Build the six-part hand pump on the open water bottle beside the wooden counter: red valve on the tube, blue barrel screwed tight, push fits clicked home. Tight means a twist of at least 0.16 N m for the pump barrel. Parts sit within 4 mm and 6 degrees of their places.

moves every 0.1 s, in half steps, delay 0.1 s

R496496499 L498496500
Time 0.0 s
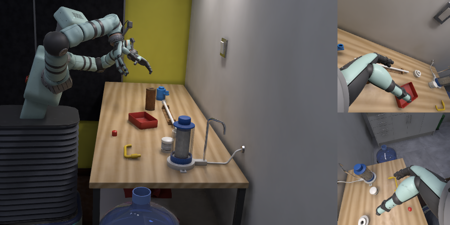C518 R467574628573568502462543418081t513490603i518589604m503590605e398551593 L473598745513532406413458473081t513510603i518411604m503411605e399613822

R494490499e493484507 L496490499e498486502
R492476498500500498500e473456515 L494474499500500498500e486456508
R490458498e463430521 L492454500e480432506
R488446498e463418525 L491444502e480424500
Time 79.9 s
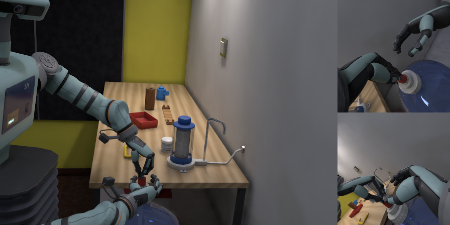C518 R491625482489498599599500511036t513515604i518563606m503564605e402641424 L489630498501600500403501524000t512465605i518458606m504461604e457611573

Li499510496m500503499
Lt501491497i499506497m500502500
Lt501492497
R500496498498500500500t500498500i500502500m500502500
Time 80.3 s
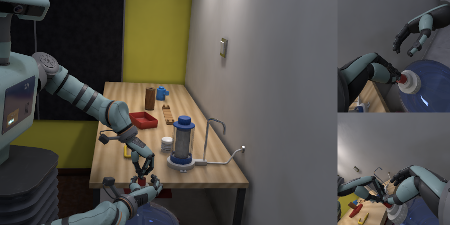C518 R491625482489498599599500511036t513515604i518563606m503564605e402641424 L489630497501600500403500524000t512464605i518460605m504461604e457611573

R495492483494506501500 L498504502
R489486463489514504500t500498500i500503500m500502500 L497490506m500501501
R482480446483518505500t500497500i500504500m500503500 L498466522500494500500t502494498i500501500m500498501
R476476434479522504500i500502500m500502500e462482446 L500446543498486500500t502497499i500498500m500497500
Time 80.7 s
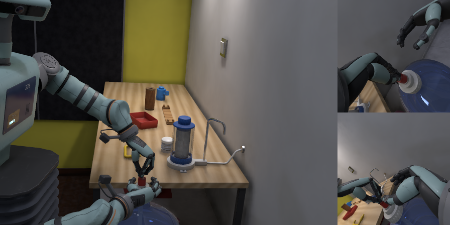C518 R490624476496504600600503504040t512513604i518566606m503566605e399641420 L489628498500600501403500523000t511466605i517460605m503460605e457611573

R474474432478524506500t500493500i500507500m500507500e459480447 L500456573500478500500t501505500i500490501m500490500
R476474432478524506500t500488500i500511500m500512500e463476448 L500474598500470500500t501501500i500496500m500496500
R478476433478524506500t500484500i500516500m500516500e465474450 L504484609500466500500t501505500i500491501m500493501
R478478433478524506500t500486500i500514499m500514500e466472455 L505486609502466500500t500502500i500497500m500498501e491456588
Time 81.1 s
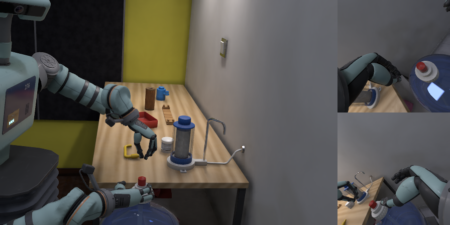C518 R486619460514521597599506485059t512504605i518576606m503576605e390636407 L489621515500600499400500505001t512468605i518454605m503454605e458607583

R478478433478522506500e469472459 L504486609502466500500t500507500i500493500m500493500e489444590
R478476433478522506500e473472462 L504486609502464500500t500502500i500499499m500498500e477454585
R476476432478524506500e472470464 L504486609500464502500t500506500i500494500m500494500e470458580
R476476432476524508500e474468466 L504486609500464502500t500502500i500498500m500498500e466442581
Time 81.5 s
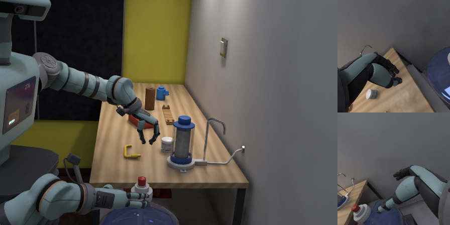C518 R482615444529538588594507466081t512493604i518587605m503587605e382629398 L491618539500600500402500479011t512472605i518449605m503449605e454597602

R478476433476524508500e477468469 L503486611502466500500t500507500i500493500m500493500
R480478433478524506500e477466471 L505486611502466500500t500502500i500499500m500499500
R480478433478524506500e477466471 L504486609502466500500t500506500i500494500m500494500
R480478435478524506500e481466474 L504486607502466500500t500502500i500498500m500499500
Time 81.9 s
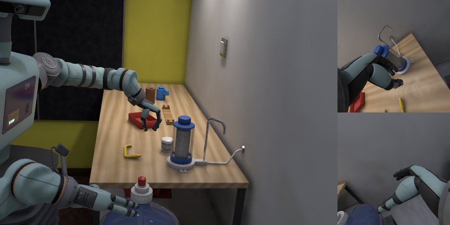C518 R478611428542554573585504448081t512493604i518587605m503587605e376622390 L492615564500600500411500454021t512477605i518444605m503444605e444587619

R482482446480520506500e486472479 L504486607500466500500t500507500i500493500m500493500
R486486457485516505500 L504486607500466500500t501502500i500499500m500499500
R492490476 L504486609502466500500t501506500i500494500m500494500
L504486607502466500500t500502500i500499500m500499500
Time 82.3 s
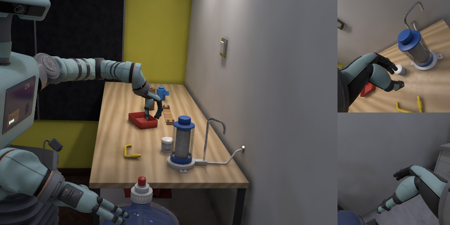C518 R474608417549564559577500436081t512493604i518587605m503587605e372615386 L493613587500600499426499433030t513482605i518439606m503439605e432579630

L504486607502466500500t500507500i500494500m500494500
L503486602502466498500t500502500i500499500m500499500
L501488588502472498500t500506500i500494500m500494500
L501490567500478500500t500510500i500490500m500490500
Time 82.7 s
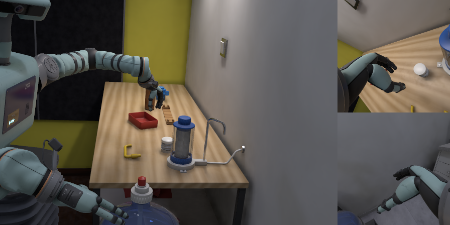C518 R475608416549564559577500436081t512493604i518587605m503587605e372615385 L494610610500600500446500416039t513487605i518435606m503435606e422571636

L499494536500488500500t500515500i500485500m500485500
Lt500513500i500487500m500487500
hold
hold
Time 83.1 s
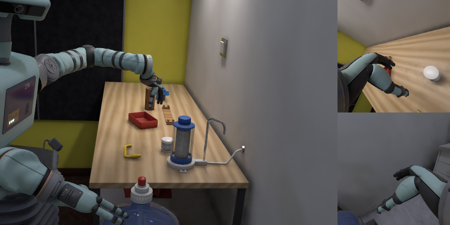C518 R475608416549564559577500436081t512493604i518587605m503587605e372615385 L494610617500600500452500412070t513502605i518419606m503419606e419568637

hold
hold
B500501500
B498506499
B496512497
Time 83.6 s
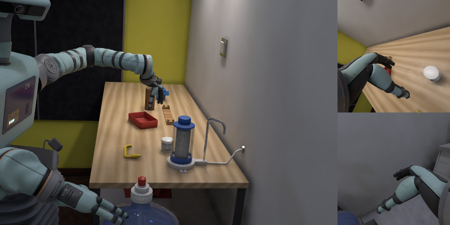C518 R475608417549564559577500436081t512493604i518587605m503587605e372615385 L494609617500600500452500412074t512504605i518417606m503418606e419568637

B493518496
B491523496
B489529495
B488535493
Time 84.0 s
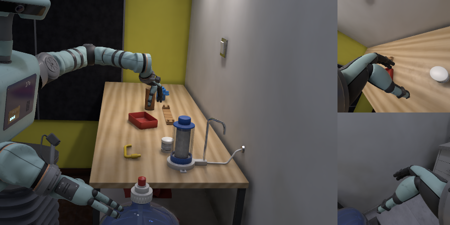C518 R470608426550564559576500435081t512493604i518587605m503587605e367615397 L493609626500600500451500413074t513504605i518417606m503418606e418568648

B486540492
B484545492
B483549491
B481553490
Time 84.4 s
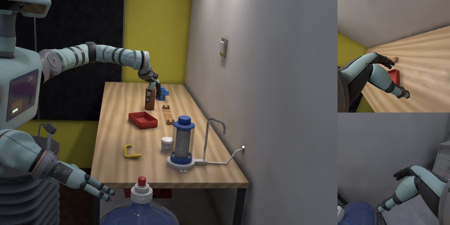C518 R464608441551564557575500433081t512493604i518587605m503587605e361615411 L491609641500600500449500414074t513504605i518417606m503418606e417568661

B480557489
L497498504 B479560488
B478562488
B477564488
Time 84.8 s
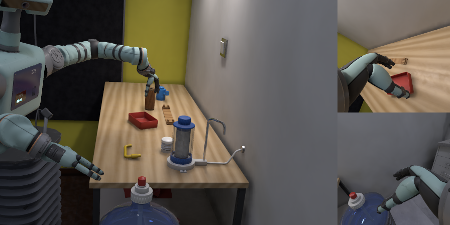C518 R454608464553564556572500431081t512493604i518587605m503587605e351615437 L488609663500600500446500416074t512504605i518417606m503418606e415568685

B477565488
B477567487
B477567487
B477567487
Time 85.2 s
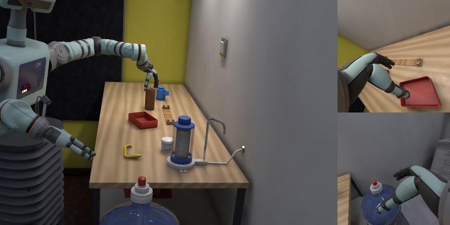C518 R445608491555564553569500428081t512493604i518587605m503587605e341615468 L487609689500600500442500418074t513504605i518417606m503418606e415568713

B477566487
B477565488
B477563488
B478560488
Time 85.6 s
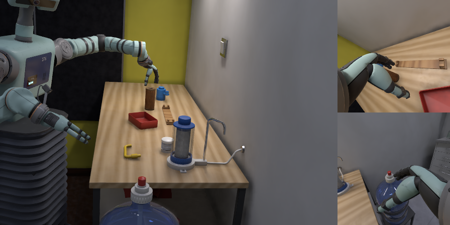C518 R437608519557564551567500425081t512493604i518587605m503587605e331615500 L486610715500600500439500420074t512504605i518417606m503418606e415568742

B480557489
B481554490
B482551491
B484546491
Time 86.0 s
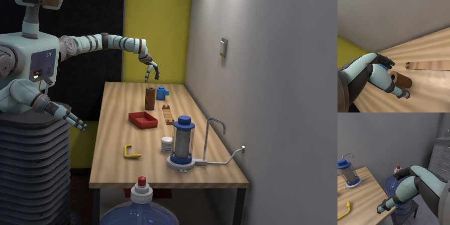C518 R430608543559564549564500423081t512493604i518587605m503587605e324615528 L486610736500600500437500423074t513504605i518417606m503418606e416568767

B485541492
B487536493
B489531494
B491526495
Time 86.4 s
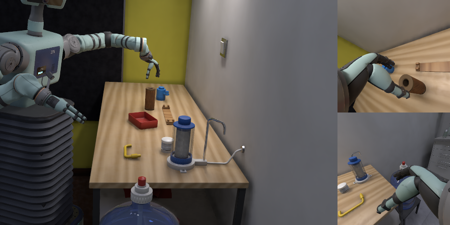C518 R426607560560564548562500422081t512493604i518587605m503587605e320615548 L487610752500600500435500424074t512504605i518417606m503418606e417568785

B493520496
B495514497
B497508499
hold
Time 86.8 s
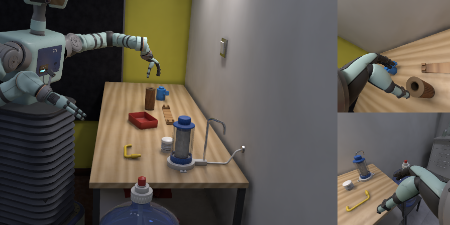C518 R424608567561564547561500421081t512493604i518587605m503587605e317615558 L487610759500600500434500425074t513504605i518417606m503418606e419568794

hold
hold
hold
hold
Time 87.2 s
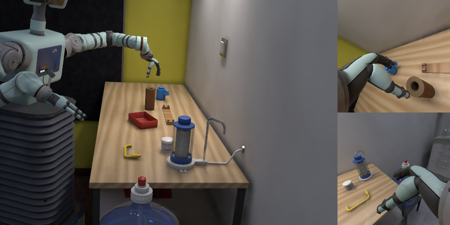C518 R424608567561564547561500421081t512493604i518587605m503587605e317615559 L487610759500600500434500425074t513504605i518417606m503418606e418568794

L503508527500492500500
L511520551500484500500
L515528568500478500500
L519534583500474500500
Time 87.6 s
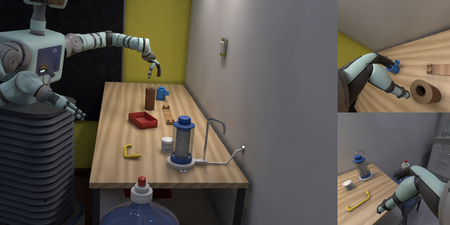C518 R424608567561564547561500421081t512493604i518587605m503587605e317615559 L489613766500600500441499420074t513504605i518417606m503418606e417568795

L519536589500472498500
L517538589500472498500
L517538589502472500500
L519538589502472500500
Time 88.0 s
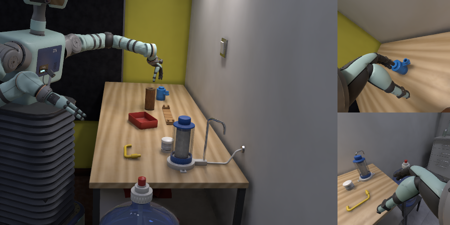C518 R424608567561564547561500421081t512493604i518587605m503587605e317615559 L494622786500600499459499409074t513504605i518417606m503418606e416570796

L519538589502472498500
L520536585502472498500
L517530572500476498500
L512524555500482498500
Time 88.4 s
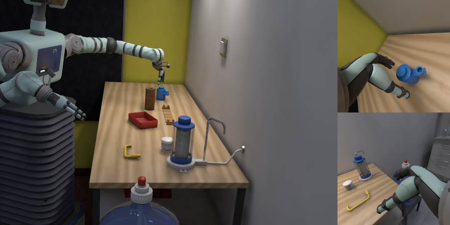C518 R424608567561564547561500421081t512493604i518587605m503587605e317615559 L498630805499600499479499402074t513504605i518417606m503418606e419577794

L505510529502490498500
L500500508
hold
hold
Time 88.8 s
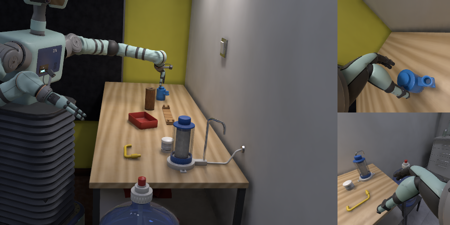C518 R424608567561564547561500421081t512493604i518587605m503587605e317615559 L500633811500600500486500401074t513504605i518417606m503418606e421581792

hold
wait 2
L496496497
hold
L498496500
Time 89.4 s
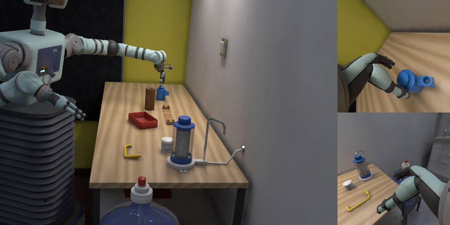C518 R424608567561564547561500421081t512493604i518587605m503587605e317615559 L500633810500600500485500401074t513504605i518417606m503418606e421581792

hold
hold
L498510500
L498526498
L498534498
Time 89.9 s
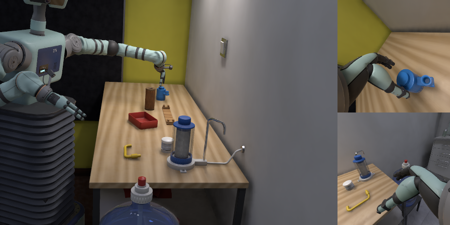C518 R424608567561564547561500421081t512493604i518587605m503587605e317615559 L500634810500600500485500401074t513504605i518417606m503418606e421581792

L498536500t500498500i500501500m500502500
L498530502t500496500i500504500m500504500
L498520500500500500500
Lt500497500i500501500m500501499
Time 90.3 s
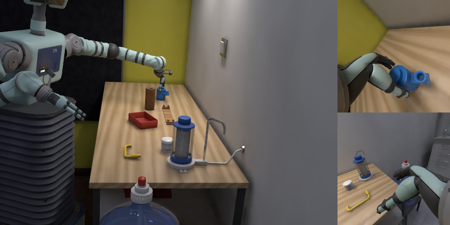C518 R424608567561564547561500421081t512493604i518587605m503587605e317615559 L500642810500600500486500401070t513502605i518419606m503420606e422586790

L498498500t500486501i500508501m500504500
Lt500498500i500503500m500503500
Lt500499499m500505500
Lt500506499i500495499m500505500
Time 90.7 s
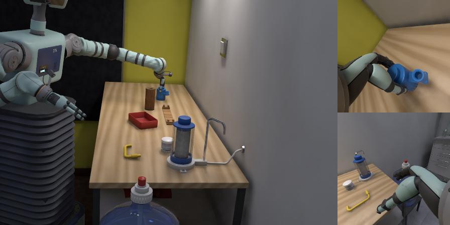C518 R424608567561564547561500421081t512493604i518587605m503587605e317615559 L500644810500600500486500401056t513493605i518425606m503423605e422586790

Lm500505500
Lm500505500
Lt500502500m500505500
Lm500505500
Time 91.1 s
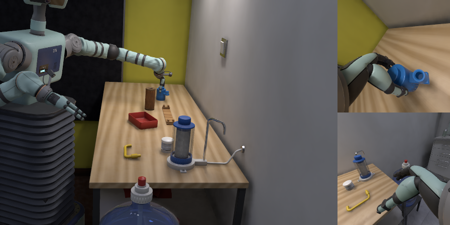C518 R424608567561564547561500421081t512493604i518587605m503587605e317615559 L500644810500600500486500401061t513499605i518421605m503429605e422586790

Lm500505500
Lm500505500
Lt500491500i500506500m500502499
Lt501476499i499514500m500506498
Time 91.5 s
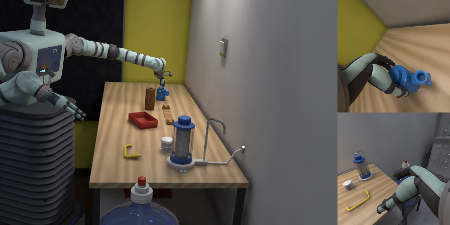C518 R424608567561564547561500421081t512493604i518587605m503587605e317615559 L500644810500600500486500401061t513500604i518420605m503434606e422586790

Lt502464495i499522499m500510497
Li500518499m501514496
Lt501467493i500520497m501520495
Lt501467493
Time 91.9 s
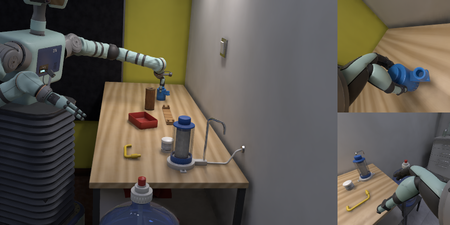C518 R424608567561564547561500421081t512493604i518587605m503587605e317615559 L500644810500600500486500401050t513493605i517429606m503431605e422586790

hold
Lt501466492i499518497
hold
L498486500
L498472500
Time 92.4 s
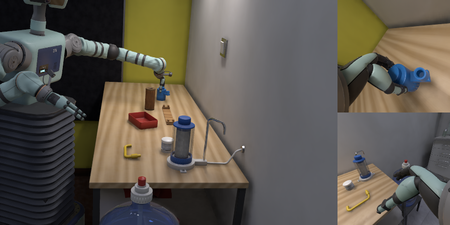C518 R424608567561564547561500421081t512493604i518587605m503587605e317615559 L500644810500600500486500401050t514494605i518431606m503433605e422586790

L496450499
L496430499
L498416500
L498408500
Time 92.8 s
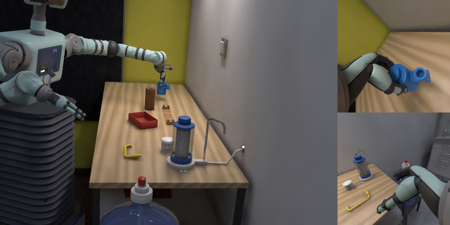C518 R424608567561564547561500421081t512493604i518587605m503587605e317615559 L500632810500600500485500401050t514494605i518431606m503433605e421582792

L498404500
L498406500
L498420500t500465492
L498440500
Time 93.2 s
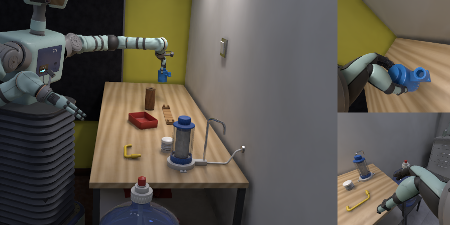C518 R424608567561564547561500421081t512493604i518587605m503587605e317615559 L500612810500600500485500401050t514494605i518431605m503433605e421573792

L498466500
hold
hold
hold
L496496499 B501498500
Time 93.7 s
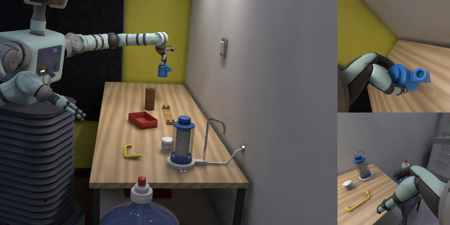C518 R424608567561564547561500421081t512493604i518587605m503587605e317615559 L500606810500600500486500401050t513494604i518431606m503433606e422570792

B502494501
B505487503
B508480505
B510473506
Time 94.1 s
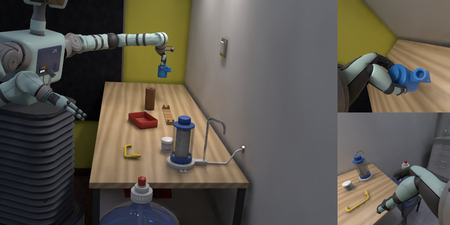C518 R425607566560564547562500421081t512493604i518587605m503587605e318615556 L500607809500600499486499401050t513494604i518431606m503433606e421570789

B512467507
B515462508
B517456510
B519451511
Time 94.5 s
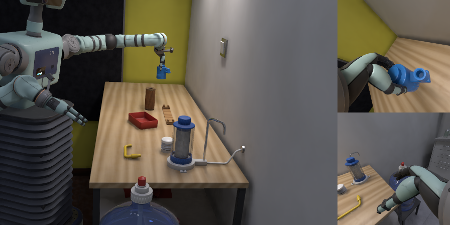C518 R429608549559564549564500423081t512493604i518587605m503587605e323615535 L498606794500600500488500401050t513494604i518431606m503433606e420570771

B521447512
B523443512
B524440513
B524438514
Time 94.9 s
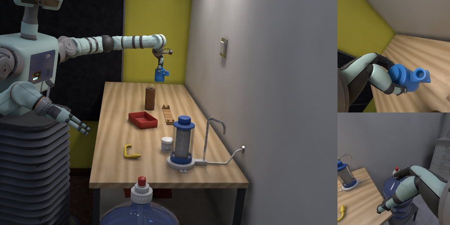C518 R435608530558564551566500425081t512493604i518587605m503587605e329615515 L496606777500600500492500400050t513494604i518431606m503433606e419570754

B525436514
B526435514
Lt500465493 B526435514
B525436514
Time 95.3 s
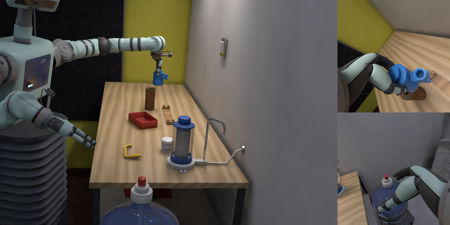C518 R444608503555564553569500428081t512493604i518587605m503587605e339615484 L494606753500600500496500400050t513494604i518431606m503433606e418570726

B525437514
B524438514
B523441513
B522445512
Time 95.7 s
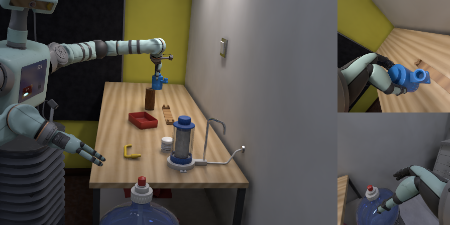C518 R455608477553564556572500431081t512493604i518587605m503587605e350615453 L493606729500600500500500400050t511494605i518431605m503433606e418570699

B520449511
B518453511
B516458510
B514463508
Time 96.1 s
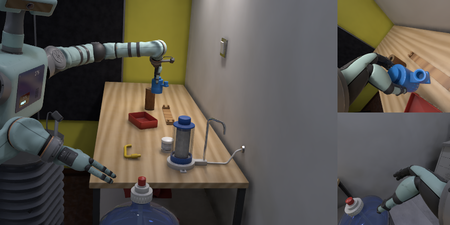C518 R464608456551564558575500434081t512493604i518587605m503587605e360615429 L494606709500600500504500400050t511494605i518431605m503433606e420570677

B512469506
B510476505
B507483504
B504490503
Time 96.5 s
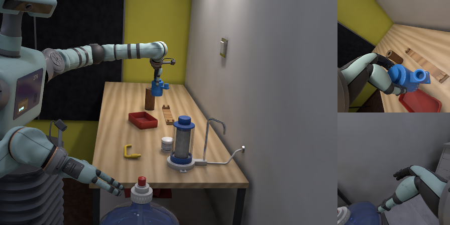C518 R470608443550564559576500435081t512493604i518587605m503587605e367615414 L494606697500600500506500400050t511494605i518431605m503433606e421570664

B501496501
hold
Lt503465493
hold
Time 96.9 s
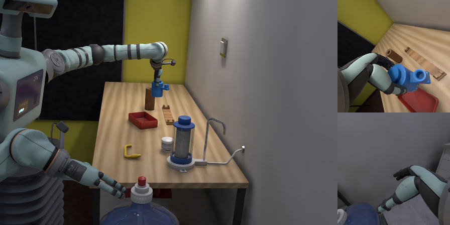C518 R471608442549564559577500436081t512493604i518587605m503587605e368615411 L494606695500600500507500400050t511494605i518431605m503433606e421570661

hold
hold
hold
hold
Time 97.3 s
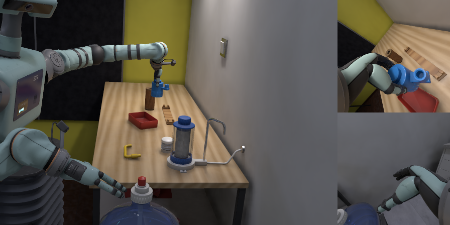C518 R471608442549564559577500436081t512493604i518587605m503587605e368615412 L494606695500600500507500400050t512495605i518431605m503433606e421570661

R500514520505500495500 L497496475500510500500t502460490i499521496m502520494
R504534544510502490500 L496498446500520500500t503456487i499523495m502521493
R505550560515504487500 L494498424500526500500t503455487i499524495m501522493
R506558573517504485500 L495498407500532500500
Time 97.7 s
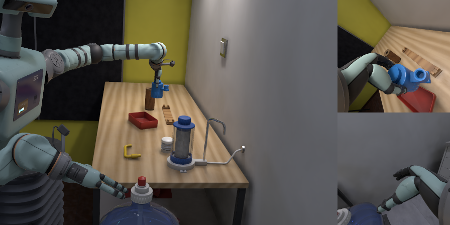C518 R472612447552560561576500435081t512493604i518587605m503587605e368621416 L494607690500600500499500400050t512494605i518431605m504433606e418569662

R507562579519502483500 L495498401498536500500
R509564581519502483500 L495498401498536502500
R509564581519504483500 L495498399498536502500
R509564579519504483500 L497500400498536500500
